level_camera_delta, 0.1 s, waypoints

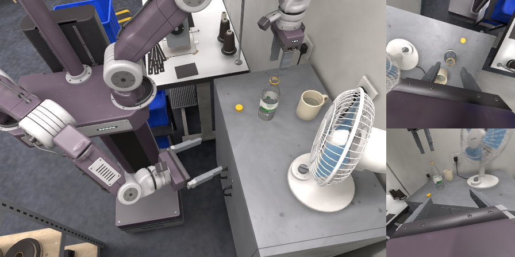R -20 712 362, 84 26 48, 50 0 -87, 110. L 218 580 609, 0 100 -1, -17 1 99, 60. Camera 855, -8 83 55, 100 9 0

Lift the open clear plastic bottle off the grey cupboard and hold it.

R500501500499500501500 L500501500500501500500
